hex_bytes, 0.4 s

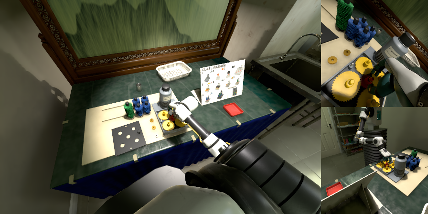R 89 654 493, 0 100 0, -48 0 88, 33, tips 15 22 124, 24 70 125, 6 70 125, -10 40 66, -21 39 59. Base. Head -32 49. Camera 745, 0 76 65, 100 0 0

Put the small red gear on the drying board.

8017FE909800800800BDE80283D8018007D48007FF7D5800800800800800800800800800800800800
